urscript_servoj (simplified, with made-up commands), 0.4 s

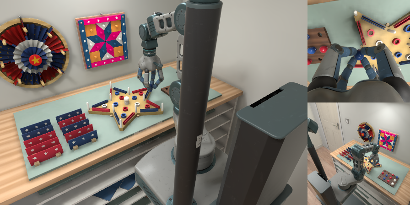R joints 34 -30 -6 124 0 63 -41, 474 -113 119, 0 0 -100, 80 59 -1, 21, tips 0 -20 156, 21 0 157, 0 21 157, -20 0 157. Torso joints 555. Base. Camera -294 425 630, 68 -49 -55, -59 -81 -1
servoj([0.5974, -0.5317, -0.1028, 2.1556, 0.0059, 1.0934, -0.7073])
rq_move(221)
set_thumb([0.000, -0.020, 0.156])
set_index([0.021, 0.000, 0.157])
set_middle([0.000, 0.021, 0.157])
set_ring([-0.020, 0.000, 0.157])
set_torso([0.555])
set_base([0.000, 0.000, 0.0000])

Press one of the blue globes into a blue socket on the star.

servoj([0.3768, -0.5235, -0.0050, 2.0531, -0.0052, 1.0936, -0.4133])
rq_move(245)
set_thumb([0.000, -0.001, 0.146])
set_index([-0.009, 0.000, 0.139])
set_middle([0.000, -0.009, 0.138])
set_ring([0.010, 0.000, 0.139])
set_base([0.000, 0.000, -0.0005])
